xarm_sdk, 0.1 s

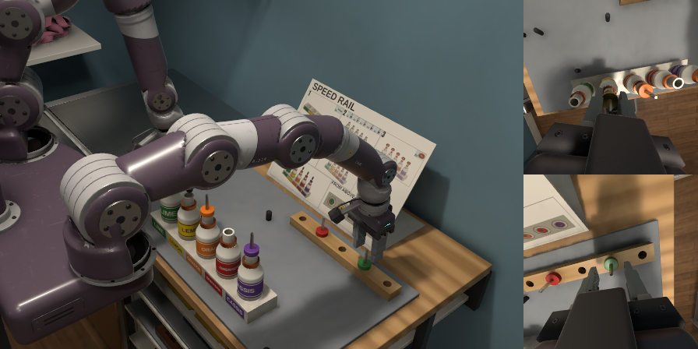R 626 -241 938, 8 -1 -100, -9 -100 1, 47. L 367 75 1056, 24 -9 -97, -35 -94 0, 29. Base. Camera -188 -831 1806, 53 63 -57, 78 -62 4
right.set_servo_cartesian([626.4, -240.8, 937.8, 179.7, -4.7, -5.0])
right.set_gripper_position(426)
left.set_servo_cartesian([367.2, 74.5, 1056.5, 179.9, -14.8, -20.4])
left.set_gripper_position(261)
base.move(0.0, 0.0, 0.0)

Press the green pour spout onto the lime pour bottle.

right.set_servo_cartesian([626.7, -239.9, 913.6, 179.6, -5.1, -4.5])
left.set_servo_cartesian([363.8, 75.8, 1047.8, 180.0, -14.8, -20.4])
left.set_gripper_position(0)
base.move(0.1, 0.1, 0.0)
